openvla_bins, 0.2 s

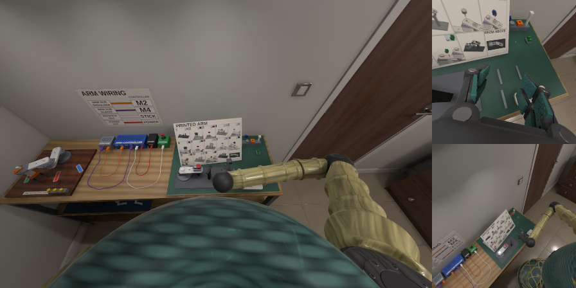R 97 153 813, 30 -1 95, 89 35 -28, 65. Head 4 52. Camera 883, 0 -61 -79

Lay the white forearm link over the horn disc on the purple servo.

142 134 130 126 143 149 159 128 128
